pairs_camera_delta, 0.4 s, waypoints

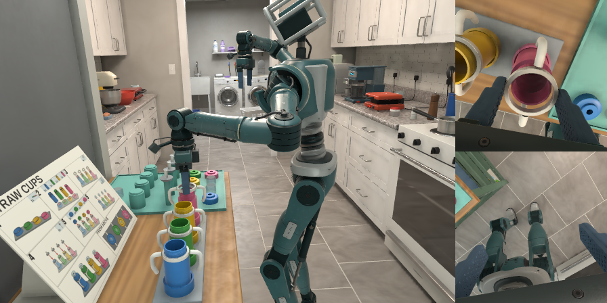R 85 -320 1500, 4 95 30, 39 -29 87, 110. L -126 105 965, 4 95 30, -10 -29 95, 59. Base. Camera 522, -3 -95 -30

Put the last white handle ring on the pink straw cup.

R: position x=+0 y=+0 z=+0 | L: position x=+0 y=+10 z=+3 grip=-15
